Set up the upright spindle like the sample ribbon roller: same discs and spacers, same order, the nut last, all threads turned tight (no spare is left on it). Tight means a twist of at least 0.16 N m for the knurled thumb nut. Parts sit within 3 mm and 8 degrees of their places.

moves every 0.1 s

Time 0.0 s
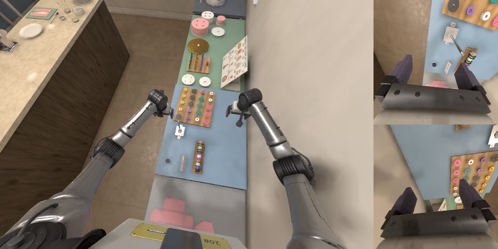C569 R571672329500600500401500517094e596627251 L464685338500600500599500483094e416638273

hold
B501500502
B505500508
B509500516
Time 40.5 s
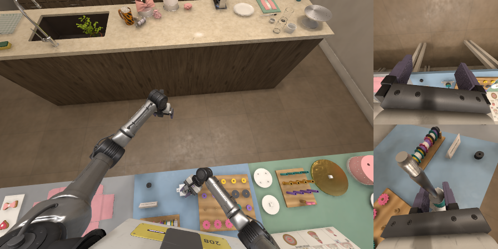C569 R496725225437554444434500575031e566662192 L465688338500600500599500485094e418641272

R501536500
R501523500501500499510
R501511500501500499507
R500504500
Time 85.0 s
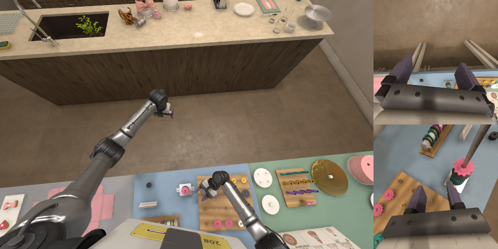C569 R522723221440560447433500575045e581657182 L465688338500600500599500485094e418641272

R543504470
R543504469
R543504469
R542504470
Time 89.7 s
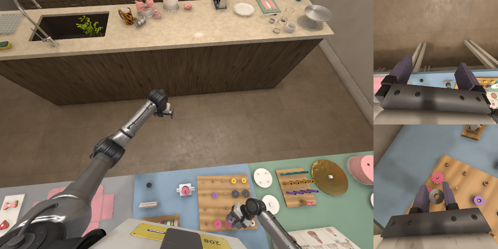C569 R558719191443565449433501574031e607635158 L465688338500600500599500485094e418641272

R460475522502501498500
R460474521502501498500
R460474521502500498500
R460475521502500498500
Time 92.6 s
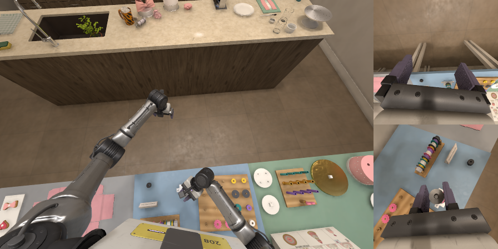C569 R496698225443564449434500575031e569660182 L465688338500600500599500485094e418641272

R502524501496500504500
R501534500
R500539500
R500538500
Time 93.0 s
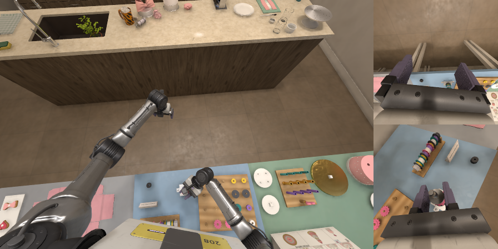C569 R496711225440560447433500575031e567661184 L465688338500600500599500485094e418641272

R500529500
R500519500500500500510
R500510501500500500507
R500503501
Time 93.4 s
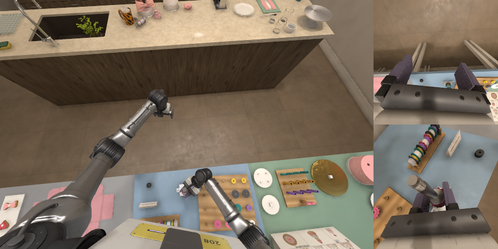C569 R496721225440560447433500575031e565661187 L465688338500600500599500485094e418641272

hold
hold
hold
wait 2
R506498505
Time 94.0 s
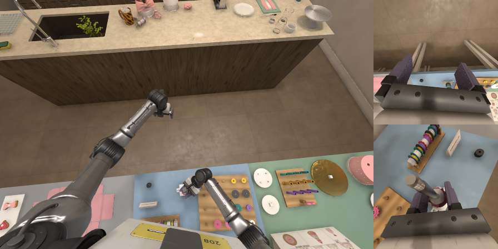C569 R496721225440560447434500575038e565661187 L465688338500600500599500485094e418641272

R514496511
R524495517
R532496516500500500507
R539501504
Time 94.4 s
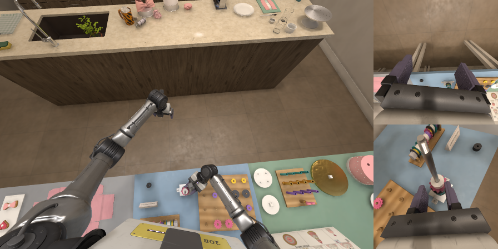C569 R506719231440560447434500575038e571661190 L465688338500600500599500485094e418641272

R544508490
R545513481
R545514481
R545513482
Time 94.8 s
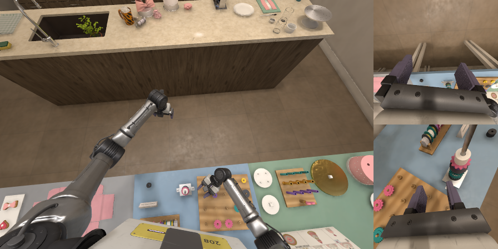C569 R523723226440560447433500575045e582657184 L465688338500600500599500485094e418641272

R545513482
R540516482
R533518486
R519519492
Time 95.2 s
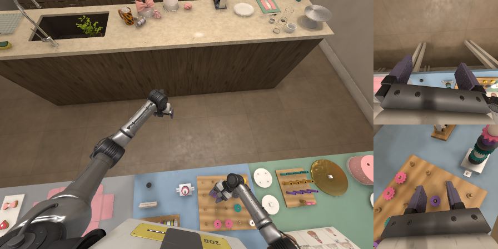C569 R543730218440560447434500575045e591653180 L465688338500600500599500485094e418641272

R507518497
R500511500
hold
hold
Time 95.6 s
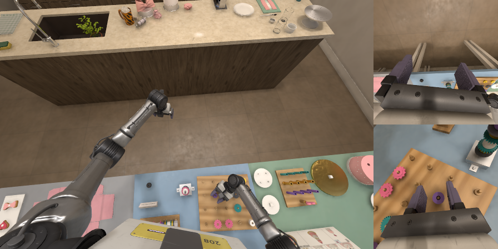C569 R544735217440560447434500575045e590654182 L465688338500600500599500485094e418641272

hold
R500500500
hold
R500501500
R500508500
R500515500
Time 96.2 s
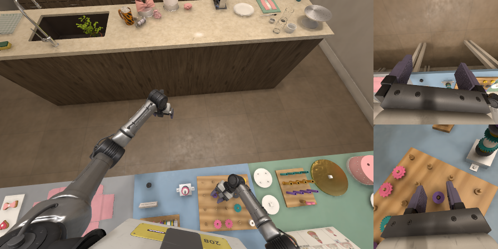C569 R545736217440560447433500575045e589655183 L465688338500600500599500485094e418641272

R500516500
R499515500
R500511500
R500507500
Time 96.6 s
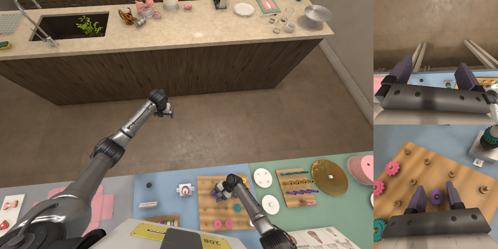C569 R544743217440560447434500575045e586656186 L465688338500600500599500485094e418641272

hold
hold
R500500500500500499482
hold
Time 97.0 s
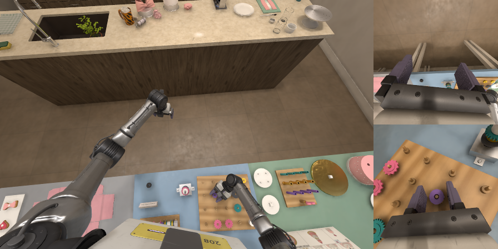C569 R544744217441560447434500575045e585657187 L465688338500600500599500485094e418641272

hold
hold
hold
hold
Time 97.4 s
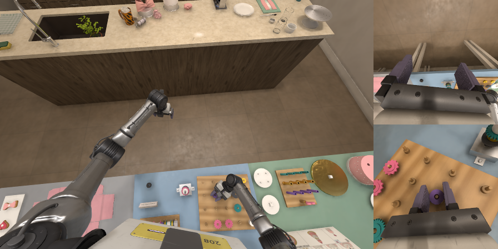C569 R544744217441561447433501575031e585657187 L465688338500600500599500485094e418641272

hold
hold
R500491500
R499482500
R494472500501500500500
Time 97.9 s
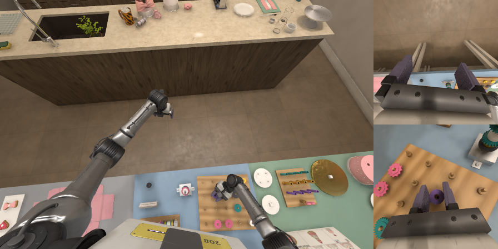C569 R544740217441561447433501575031e587656184 L465688338500600500599500485094e418641272

R487465502501500499500
R479462503502500498500
R472461504502500498500
R469460504502500498500e495499487
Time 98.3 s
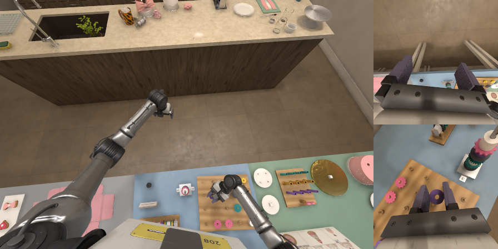C569 R534721218443565449433500575031e590653177 L465688338500600500599500485094e418641272

R469460505503500497500
R469460505503500497500
R469460505502500497500
R469460505502500497500
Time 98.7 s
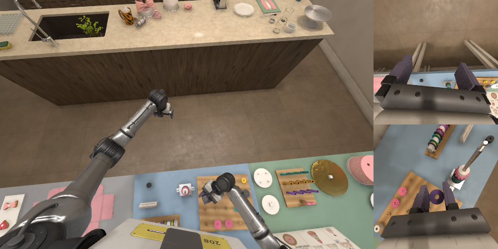C569 R521704221447570452433501575031e587654174 L465688338500600500599500485094e418641272

R468461505503500497500
R467463505503500498500
R465468505502500498500
R463481506
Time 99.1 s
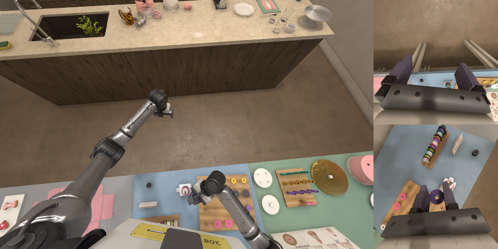C569 R506689223450574455434500575031e578657177 L465688338500600500599500485094e418641272

R463494506501500499500
R472504505
R484509503
R494507501
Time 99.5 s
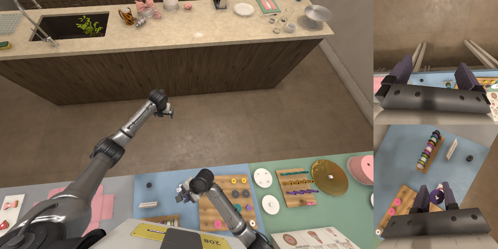C569 R496691225450574455433500575031e569660181 L465688338500600500599500485094e418641272

hold
hold
hold
R500505500
R500510499
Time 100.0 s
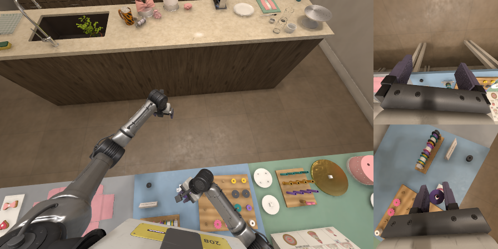C569 R495691225450574455434500575031e568660181 L465688338500600500599500485094e418641272

R498510498
R497507497
R497506498
R499506500499500501500
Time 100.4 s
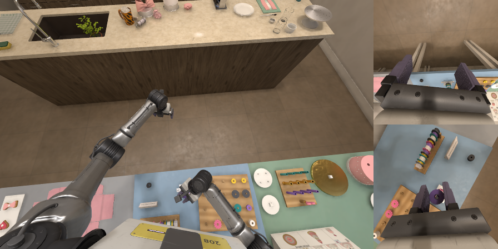C569 R495695224450574455434500575031e568660180 L465688338500600500599500485094e418641272

R501505502496500505500
R503506503493500509500
R504509503492500509500
R503513502493500507500
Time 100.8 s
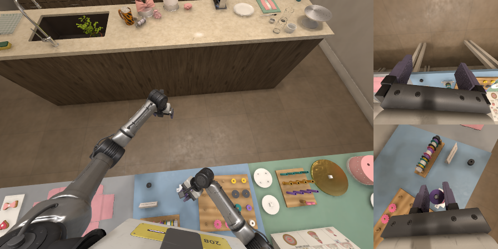C569 R496698225443564449433500575031e568660181 L465688338500600500599500485094e418641272

R502520501496500504500
R501527501
R500529501
R500528500
